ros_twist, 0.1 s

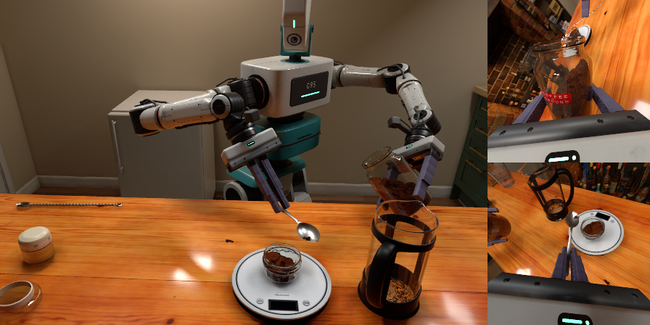R 452 -475 102, 66 3 -75, -27 -92 -28, 10. L 614 -241 97, 23 -85 -47, -77 13 -62, 95. Camera 900 -990 524, -67 61 -42, 67 74 0

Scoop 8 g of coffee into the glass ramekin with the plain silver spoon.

right_twist: {linear: {x: -0.006, y: 0.064, z: -0.064}, angular: {x: -0.45, y: 0.10, z: 0.56}}
right_gripper: {position: 0.000}
left_twist: {linear: {x: -0.123, y: -0.062, z: -0.017}, angular: {x: -0.27, y: 0.67, z: 0.02}}
left_gripper: {position: 0.085}
